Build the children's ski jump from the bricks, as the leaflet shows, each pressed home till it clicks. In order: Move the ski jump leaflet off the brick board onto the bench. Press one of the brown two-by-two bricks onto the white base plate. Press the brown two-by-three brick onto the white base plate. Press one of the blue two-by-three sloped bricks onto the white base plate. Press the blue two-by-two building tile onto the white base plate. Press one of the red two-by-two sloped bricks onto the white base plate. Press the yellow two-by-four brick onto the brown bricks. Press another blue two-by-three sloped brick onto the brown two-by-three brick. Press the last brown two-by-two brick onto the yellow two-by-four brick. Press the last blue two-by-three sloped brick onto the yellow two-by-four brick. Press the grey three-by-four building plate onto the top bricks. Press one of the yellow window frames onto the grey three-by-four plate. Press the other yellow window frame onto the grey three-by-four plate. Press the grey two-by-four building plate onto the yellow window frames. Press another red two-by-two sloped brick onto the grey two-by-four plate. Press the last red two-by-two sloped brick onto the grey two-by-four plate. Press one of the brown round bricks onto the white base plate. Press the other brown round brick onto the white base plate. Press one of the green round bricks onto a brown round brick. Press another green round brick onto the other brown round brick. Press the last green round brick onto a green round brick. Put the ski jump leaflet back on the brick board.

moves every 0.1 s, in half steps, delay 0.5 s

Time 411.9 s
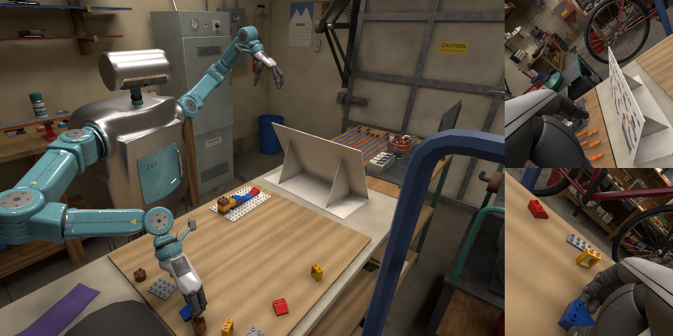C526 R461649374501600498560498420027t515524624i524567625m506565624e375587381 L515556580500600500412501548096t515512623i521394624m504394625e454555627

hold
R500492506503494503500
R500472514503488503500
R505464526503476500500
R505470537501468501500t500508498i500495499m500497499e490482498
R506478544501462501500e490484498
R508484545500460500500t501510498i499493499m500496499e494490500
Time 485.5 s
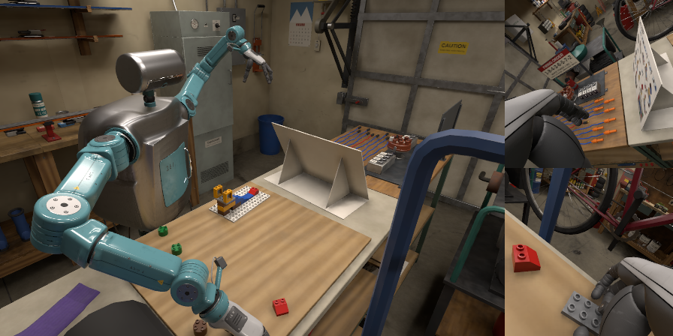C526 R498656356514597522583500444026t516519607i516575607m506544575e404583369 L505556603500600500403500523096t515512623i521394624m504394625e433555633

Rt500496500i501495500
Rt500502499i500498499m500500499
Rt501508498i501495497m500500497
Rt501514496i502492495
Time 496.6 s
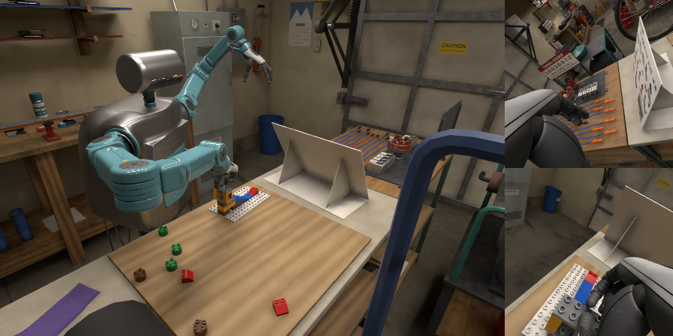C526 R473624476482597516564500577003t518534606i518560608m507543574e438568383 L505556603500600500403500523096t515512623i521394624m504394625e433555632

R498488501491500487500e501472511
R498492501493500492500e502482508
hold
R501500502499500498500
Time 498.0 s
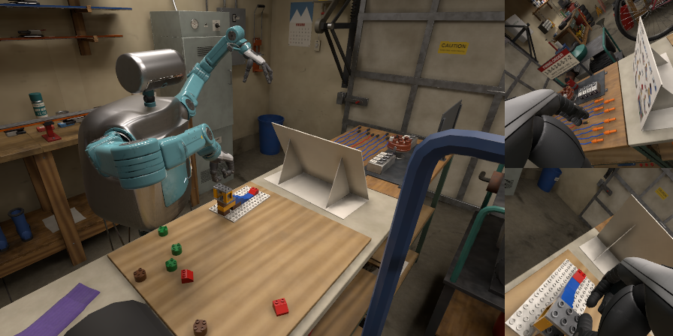C526 R473619476500600500564500577007t517531609i517563612m506543577e440559387 L505556603500600500403500523096t515512623i521394624m504394625e433555633

hold
hold
Rt500499500
hold
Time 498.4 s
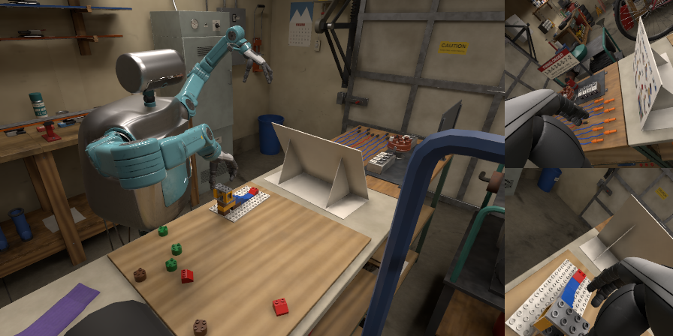C526 R473619476500600500564500577094t516491624i521603625m505598626e440559387 L505556603500600500403500523096t515512623i521394624m504394625e433555633

hold
hold
R513496475500508500500t500503501i500497501m500497500
R530492445500516500500t500508502i500491501m500492500
R542492423500520500500t500511501i500489500m500488500
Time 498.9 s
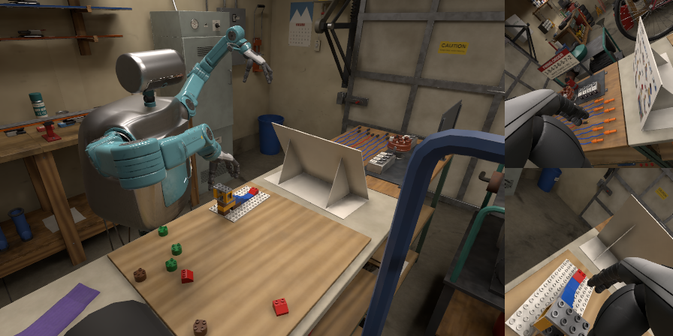C526 R473619476500600500564500577096t515487623i523604625m506606625e440559387 L505556603500600500403500523096t515512623i521394624m504394625e433555633

R547496411500522500500t500511501i501490500m500488500
R550500403500524500500t500511500i501491499m500488500
R548506399500522500500t500510500i500489500m500488500
R546512396498520501500t500510500i500489500m500488500e454516477
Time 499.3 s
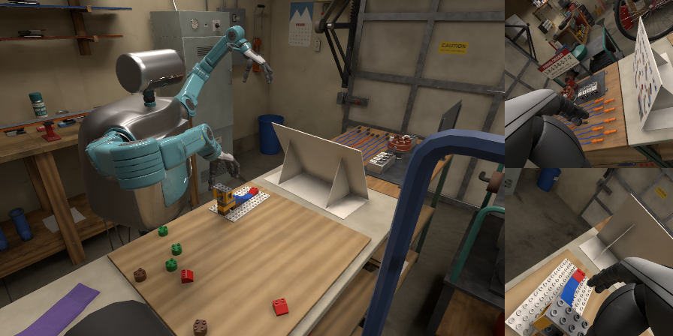C526 R476618471500600500568500573096t515490624i523600626m506603625e436560384 L505556603500600500403500523096t515512623i521394624m504394625e433555633

R546516396498520501500t500510500i500490500m500489500
R544518397499518498500t500509500i500495500m500495500
R541522396499516498500t500500499i500499500
R541522396499516498500t500507499i499495499m500495499
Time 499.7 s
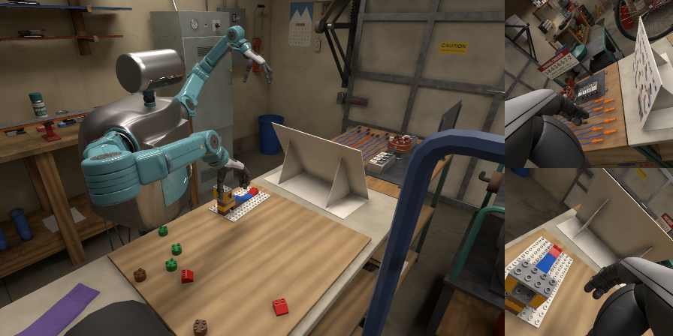C526 R485618453500600501578500563071t515503625i524588625m506589625e425565376 L505556603500600500403500523096t515512623i521394624m504394625e433555633

R542520397498518501500t500502500i500498500m501498500
R544520397498518501500t500506500i500496500m500497500
R544520397500518500500t500501500i500501500m500501500e502508499
R543518395499518498500m500501500e503504501
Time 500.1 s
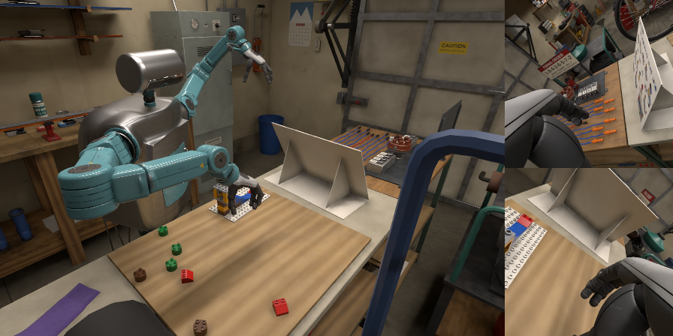C526 R494621431500600501585500552049t515514625i524578626m506578625e417569373 L505556603500600500403500523096t515512623i521394624m504394625e433555633

R541516396499518498500i500502500e515506503
R542518397497518499500e519508506
R541522403498518501500e530508509
R535526417500514500500
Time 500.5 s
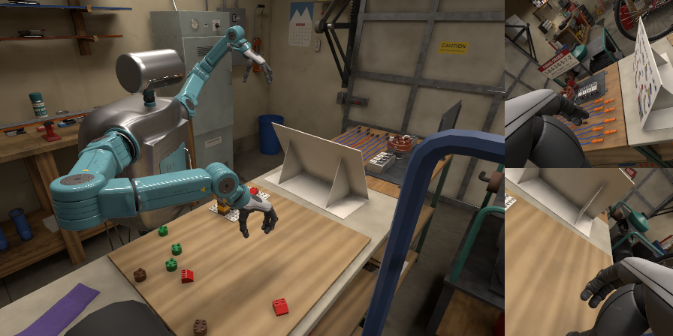C526 R503626409499600500591500541042t516518624i524574625m506575625e415572372 L505556603500600500403500523096t515512623i521394624m504394625e433555633

R527534436499512498500
R518536461
R508532485
R503520496
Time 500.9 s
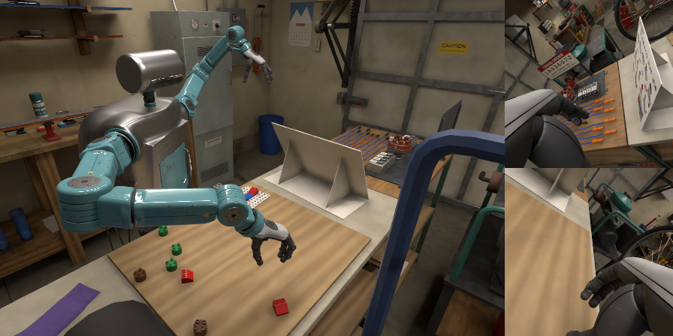C526 R512629387500600500596500529043t516518624i524576625m506576625e420574373 L505556603500600500403500523096t515512623i521394624m504394625e433555633

hold
hold
hold
R495518503500496500500
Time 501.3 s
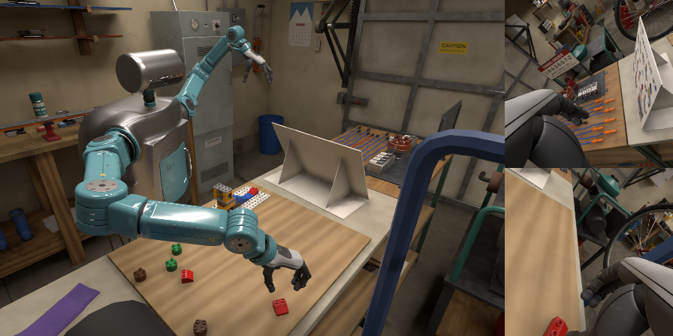C526 R517636376500600500598500522043t516518624i524576625m506576625e424577374 L505556603500600500403500523096t515512623i521394624m504394625e433555633

R491538505500492500500
R491548505500490500500
R495544503t500502500i500497500m500497500
R497536504500496500500t500505500i500495500m500495500
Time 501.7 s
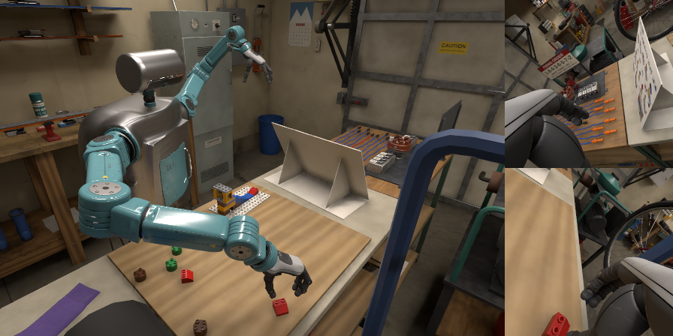C526 R517638375500600500598500522043t516518624i524576625m506576625e424578374 L505556603500600500403500523096t515512623i521394624m504394625e433555633

R498528501m500495500
R500516500t500504500i500495500m500495500
R500506500t499503500i500495500m500495500
Rt499503500i500495500m500495500
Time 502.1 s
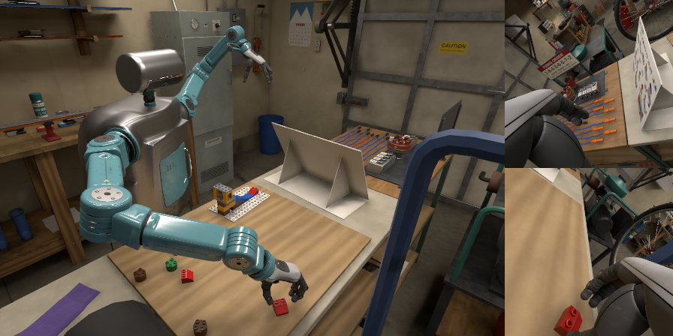C526 R516648376500600500596500527041t516519624i524575625m506575625e424582374 L505556603500600500403500523096t515512623i521394624m504394625e433555633

Rt500504500i500495500m500495500
Rt501505499i500498499m500497499
Rt502519495i499492498m500492497
Rt503532488i498485495m499486493
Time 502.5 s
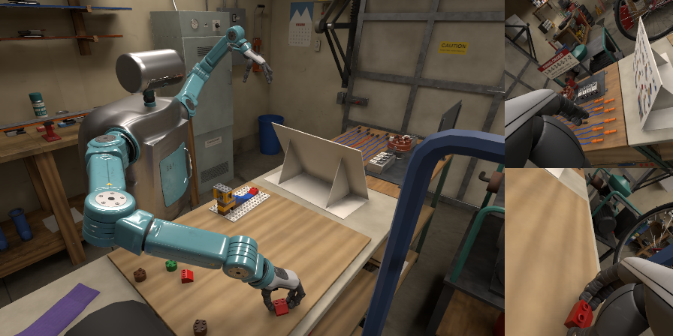C526 R516651376500600500596500528031t515523624i524569625m506569625e425583375 L505556603500600500403500523096t515512623i521394624m504394625e433555633

Rt504535485i498483494m499483492
Rt503535486i498481494m499482492
R500486504
R499464510500498500500
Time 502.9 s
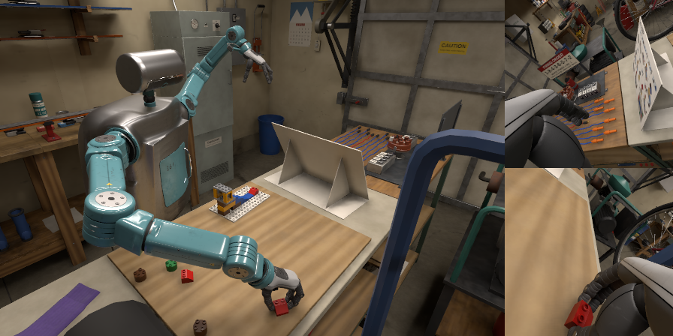C526 R515651376500600500596500528027t515525624i524567625m506567625e425583375 L505556603500600500403500523096t515512623i521394624m504394625e433555633

R492450532500490500500t504535486
R481454562500480500500e480474493
R476466581500474500500e485476494
R474480587501472502500
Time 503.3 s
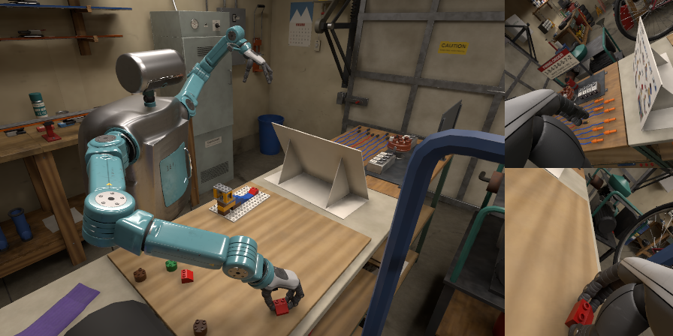C526 R515650377500600500596500528025t515526624i524566625m507566625e424583375 L505556603500600500403500523096t515512623i521394624m504394625e433555633

R477488579501476502500
R481490565500480500500
R487494543500486500500
R494498522
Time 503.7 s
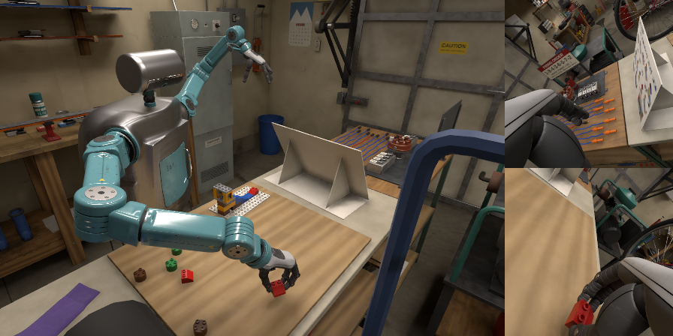C526 R512641388500600500592500540025t515526624i525566625m507566625e421578373 L505556603500600500403500523096t515512623i521394624m504394625e433555633

hold
hold
hold
B500502497
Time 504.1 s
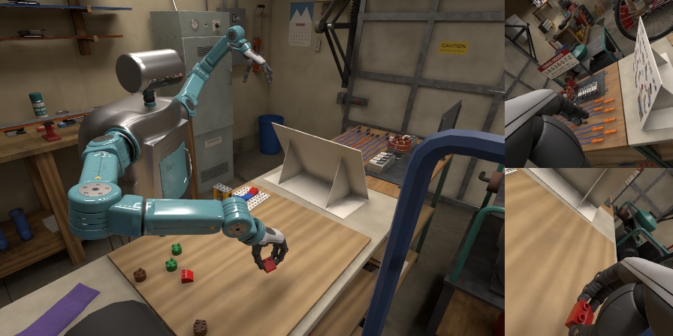C526 R508638402500600499585500553025t515526624i525566625m507566625e420577373 L505556603500600500403500523096t515512623i521394624m504394625e433555633

B499507487
B499515472
R500500500 B499523458
B499529447
B499534438
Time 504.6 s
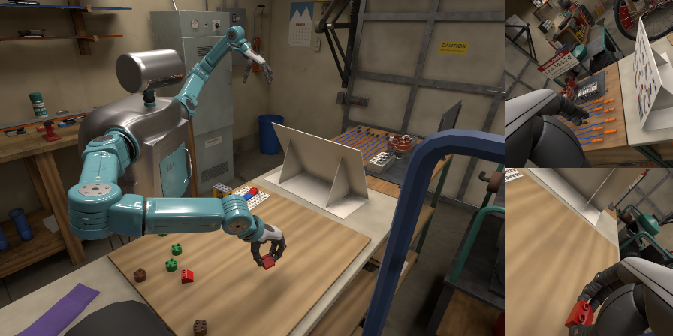C526 R508639402500600500585500553025t515526624i525566625m507566625e420577373 L505556603500600500403500523096t515512623i521394624m504394625e433555633

B499537432
B499538429
B499538430
Rt506535486 B499536433
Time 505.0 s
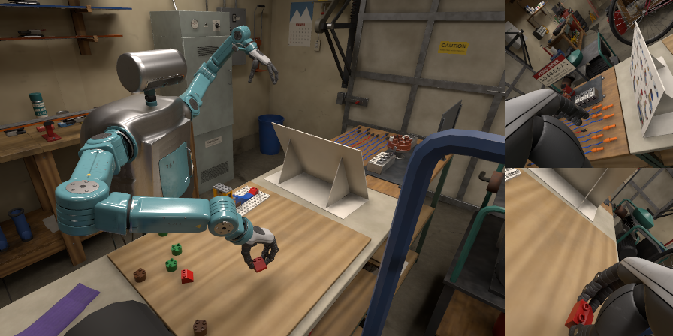C526 R498639399500600500590500544025t515526624i525566625m507566625e405577380 L515556599500600500406500533096t515512623i521394624m504394625e450555636

B499533439
B499528448
B499521460
B499514473
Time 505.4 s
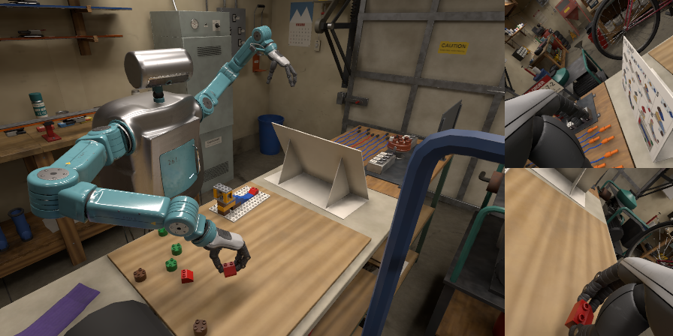C526 R477639395500600500597500524025t515526624i525566625m507566625e382577397 L536556587500600500415500552096t515512623i521394624m504394625e480555637

B500507487
hold
hold
hold
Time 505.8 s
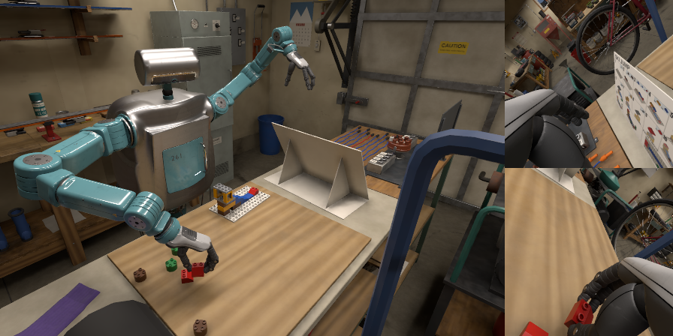C526 R459639395500600500600500507025t517526624i525566625m507566625e367577412 L552556574500600500425500566096t515512623i521394624m504394625e503555633

Rt503536485m499484493
hold
hold
hold
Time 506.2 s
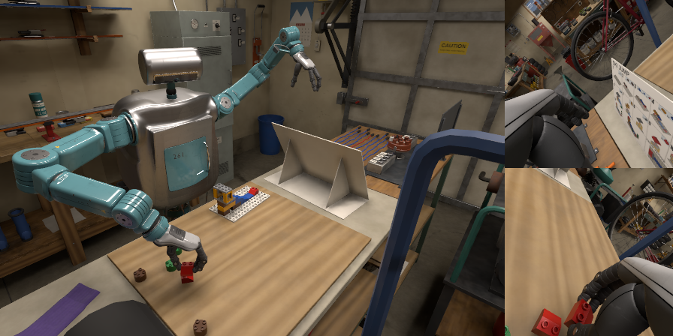C526 R456639396500600500600500503025t517526624i525566625m507566625e365577415 L554556571500600500428500569096t515512623i521394624m504394625e507555632

R506492525500492500500
R513482555500484500500
R519472577500476500500
R521468588500472500500
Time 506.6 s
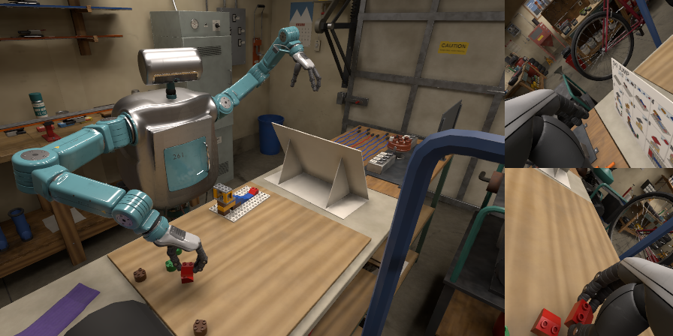C526 R456639396500600500600500503025t516526624i525566625m507566625e365577414 L554556571500600500428500569096t515512623i521394624m504394625e507555632

R523468596500470500500
R525466602500468500500e523480497
R524466603502468501500e530478497
R525466602502468501500e537482497
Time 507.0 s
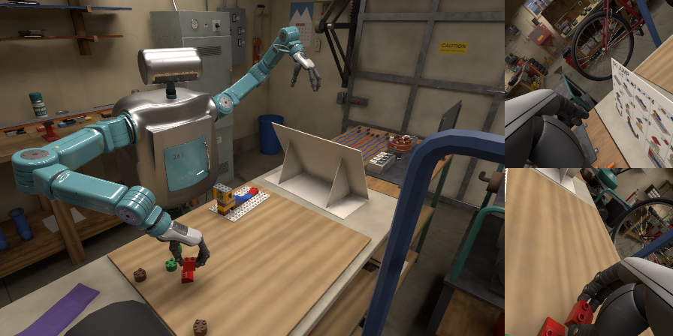C526 R457636403500600500599500511025t516526624i525566625m507566625e366576415 L554556571500600500428500569096t515512623i521394624m504394625e507555632

R525466602503468499500e543482498
R525466602503468499500e549480500
R525466602500468500500e557478502
R525466602500468500500e561480504
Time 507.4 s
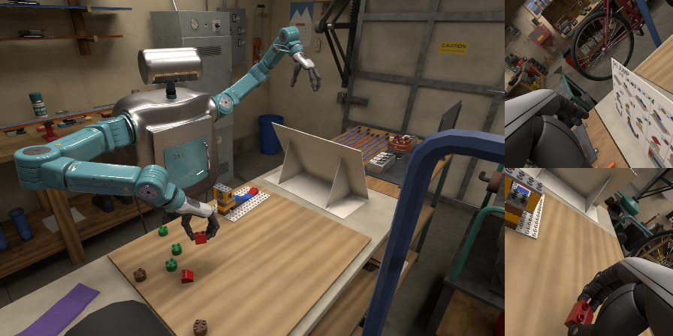C526 R462629424500600499594501533025t516526624i525566625m507566625e370573414 L554556571500600500428500569096t515512623i521394624m504394625e507555632

R525468602501468498500e568482508
R522472598503470499500e570484512
R521482585502474501500e564486513
R518490570500478500500e553486513
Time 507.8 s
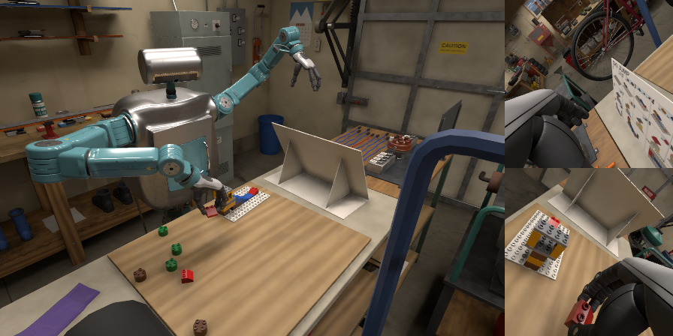C526 R468621448500600499583501556025t516526624i525566625m507566625e381569414 L554556571500600500428500569096t515512623i521394624m504394625e507555632

R511506547500484500500e537500508
R506516525e521510504
R502514508e509510501
R499506502501500498500e500502500
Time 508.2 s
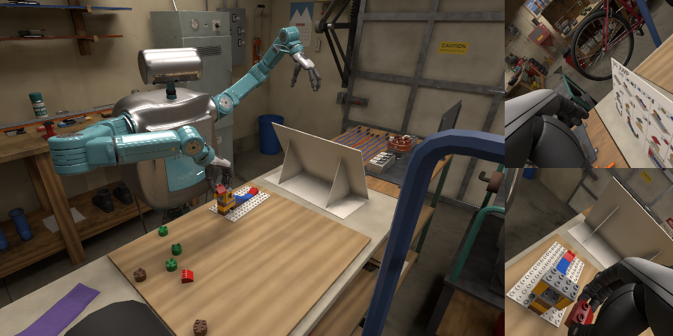C526 R473616466500600500570500572025t516526624i525566625m507566625e395565416 L554556571500600500428500569096t515512623i521394624m504394625e507555632

R500502500
hold
hold
hold
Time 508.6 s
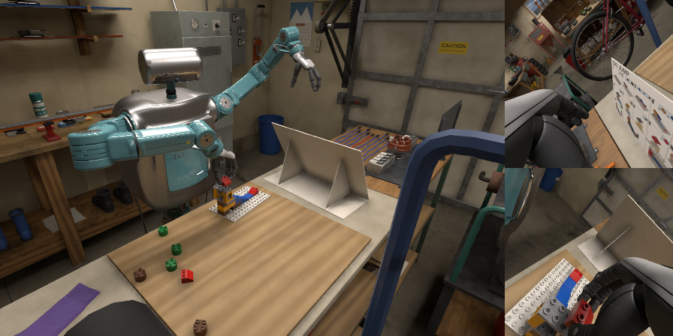C526 R475617475499600500563501578025t516526624i525566625m507566625e401565418 L554556571500600500428500569096t515512623i521394624m504394625e507555632

R501506498501498503500
R502514497502498504500
R504516498
R504512498
